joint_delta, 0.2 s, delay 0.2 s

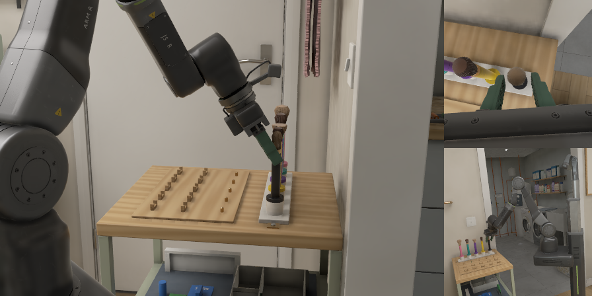R joints -18 35 105 -54 30 -83, 585 38 133, 44 -28 -85, -54 -84 0, 38. Torso joints 436. Base. Camera -149 -686 416, 62 74 -25, 77 -64 0

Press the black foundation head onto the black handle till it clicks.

R458462514528536502500 B500500500
